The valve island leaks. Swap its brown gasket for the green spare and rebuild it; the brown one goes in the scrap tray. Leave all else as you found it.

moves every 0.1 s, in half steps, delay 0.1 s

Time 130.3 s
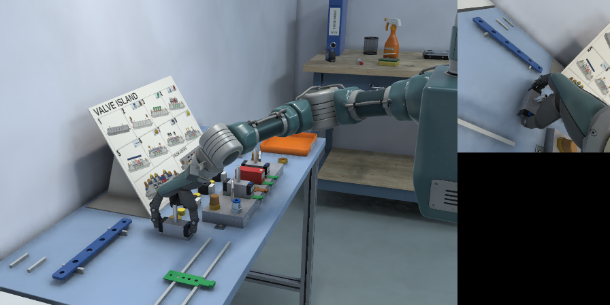C521 R470636494500600500406500534074t515503625i524592625m506592625r490543556l478542551e557581540

Rt500498500i500503500m500502500
Rt500494500i500505500m500505500r500499501l500499501
Rt500493500m500505500r500499502
R501498498r500498506l501498505
R501484498r500499504l501499504
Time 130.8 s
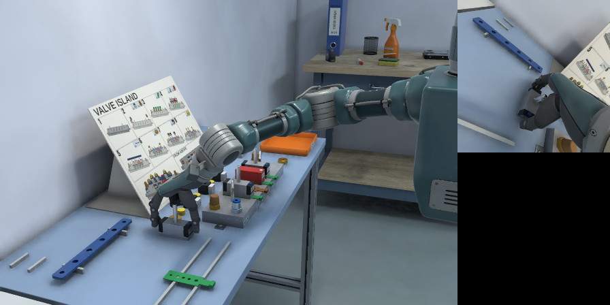C521 R470636494500600500406500534086t515496624i524597625m506597625r490541560l479540554e557581540

R501470498r500499506
R501468498r500499505l500500502
R501476498
R501486498l500500502
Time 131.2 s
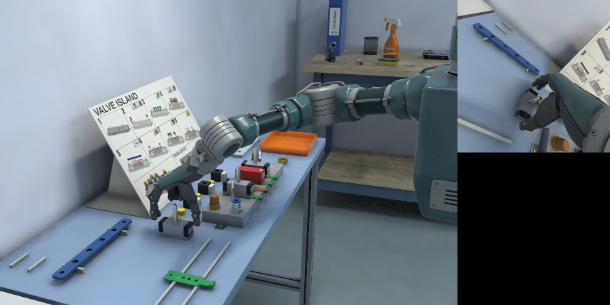C521 R470631494500600500406500534086t515496624i524597625m506597625r490540565l478540556e557578541

Rl500500502
hold
Rl500500502
hold
Rt500499500i499502500m499494499
Rt500497500i496504500m498473492
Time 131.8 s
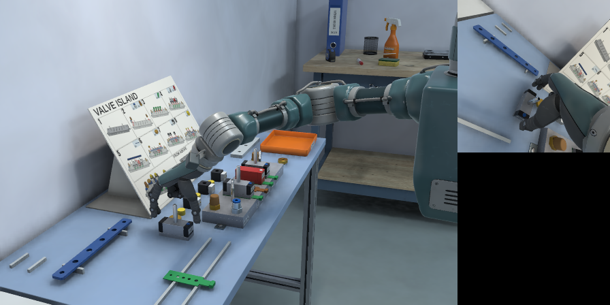C521 R470630494500600500406500534086t515496624i524598625m506596625r490540566l478540559e557578541

Rt500494499i493506499m499452471
Rt500493498i493506498m501456455
Rt500495499
Ri498502499
